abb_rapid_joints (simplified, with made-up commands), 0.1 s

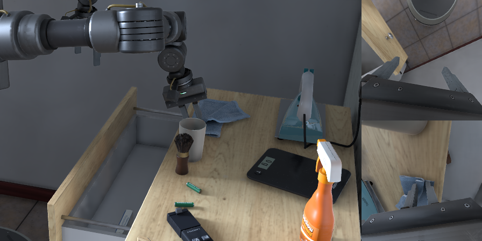R joints 114 58 -124 108 -72 -12 86, 527 -480 867, 26 -21 -94, -73 59 -34, 21. L joints 123 -5 -121 103 -50 25 -162, 457 -9 917, 0 0 -100, 0 100 0, 110. Torso joints 642. Camera -420 -1598 1632, 56 69 -46, 80 -60 5
T_ROB_R: MoveAbsJ [113.8,57.8,-124.0,107.5,-71.8,-11.9,86.1], v10, fine, tool0;
T_ROB_R: g_MoveTo 21.1;
T_ROB_L: MoveAbsJ [123.2,-5.5,-121.4,102.6,-49.5,25.3,-162.0], v10, fine, tool0;
T_ROB_L: g_MoveTo 110.0;
Set_torso [642.1];

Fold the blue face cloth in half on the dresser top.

T_ROB_R: MoveAbsJ [114.1,57.6,-123.4,105.6,-72.8,-6.3,84.0], v80, fine, tool0;
T_ROB_R: g_MoveTo 22.4;
T_ROB_L: MoveAbsJ [123.2,-5.5,-121.4,102.5,-49.5,25.3,-162.1], v10, fine, tool0;
